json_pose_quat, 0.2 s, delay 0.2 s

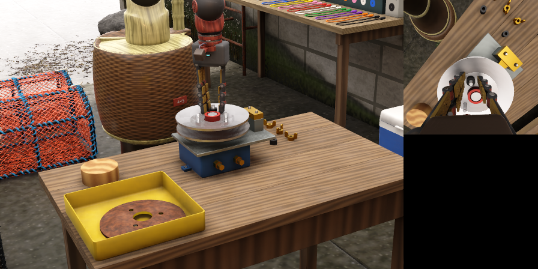R 612 -203 155, 1 0 -100, 86 50 1, 34. Base. Camera 1846 -1271 727, -71 59 -37, 65 76 -4
{"arm": {"position": [0.612, -0.203, 0.155], "rotation": [0.002, 0.498, 0.867, 0.004], "gripper": 0.034}, "base": [0.000, 0.000, 0.000]}

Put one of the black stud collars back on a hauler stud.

{"arm": {"position": [0.613, -0.203, 0.178], "rotation": [0.000, 0.505, 0.863, 0.003], "gripper": 0.039}}
